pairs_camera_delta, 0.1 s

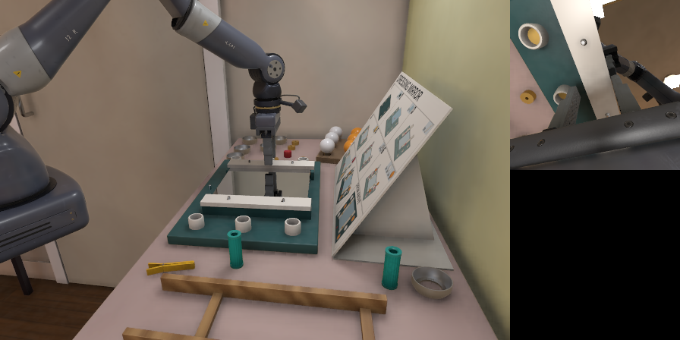R 40 -35 904, 6 93 37, -19 37 -91, 47. Base. Camera 375, -5 -93 -37

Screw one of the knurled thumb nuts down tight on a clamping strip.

position x=+3 y=-26 z=+18 | base forward=+0 left=+0 turn_left=+0.0
